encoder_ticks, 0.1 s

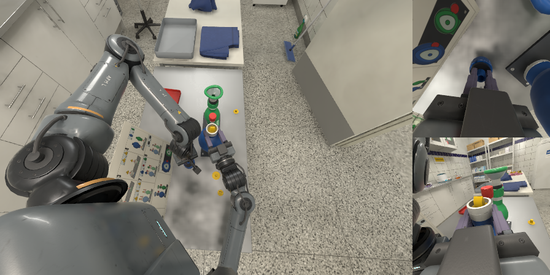R joints -3 -6 -33 101 -39 -13 3, 383 224 953, 33 94 0, 94 -33 0, 47. L joints 82 52 -122 136 -65 -31 -116, 244 233 795, 0 0 -100, 97 -24 0, 20. Torso joints 398. Base. Head 49 67. Camera 198 44 1507, 25 29 -92, 76 -65 0
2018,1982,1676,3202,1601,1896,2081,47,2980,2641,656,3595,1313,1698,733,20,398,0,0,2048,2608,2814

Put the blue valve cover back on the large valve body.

2019,1982,1675,3201,1602,1897,2079,37,2986,2643,658,3601,1306,1704,740,0,398,0,0,2048,2607,2814
